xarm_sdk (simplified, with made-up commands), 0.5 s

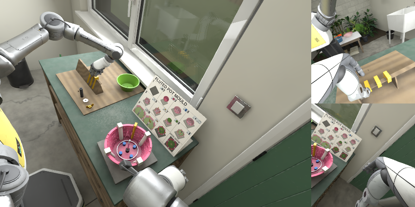R 449 -462 333, 0 0 -100, 100 0 0, 104, tips 9 -10 133, 25 112 135, 6 113 135, -11 113 131. L 609 368 145, -1 26 -97, 100 6 0, 22, tips 14 -24 134, 17 -78 136, 7 -47 80, -11 -44 71. Base. Camera 237 -513 867, 55 46 -70, 77 -60 22
right.set_servo_cartesian([449.1, -462.5, 333.0, -179.9, 0.0, 90.0])
right.set_gripper_position(850)
right.move_thumb(8.8, -10.0, 133.1)
right.move_index(24.9, 112.3, 134.9)
right.move_middle(6.5, 112.7, 135.3)
right.move_ring(-11.4, 113.1, 131.3)
left.set_servo_cartesian([609.0, 367.7, 144.9, 180.0, -15.1, 93.2])
left.set_gripper_position(181)
left.move_thumb(14.2, -24.1, 134.2)
left.move_index(16.6, -77.5, 135.6)
left.move_middle(7.2, -47.2, 80.0)
left.move_ring(-10.6, -43.5, 70.9)
base.move(0.0, 0.0, 0.0)

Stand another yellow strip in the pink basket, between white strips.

right.set_servo_cartesian([449.3, -462.2, 333.1, -179.9, 0.0, 90.0])
right.move_thumb(8.8, -9.9, 133.1)
right.move_middle(6.5, 112.7, 135.4)
left.set_servo_cartesian([608.6, 367.7, 114.6, 180.0, -15.0, 93.2])
left.set_gripper_position(162)
left.move_thumb(14.2, -25.1, 134.2)
left.move_index(15.7, -75.9, 135.6)
left.move_middle(7.1, -47.2, 80.1)
left.move_ring(-10.6, -43.7, 70.6)
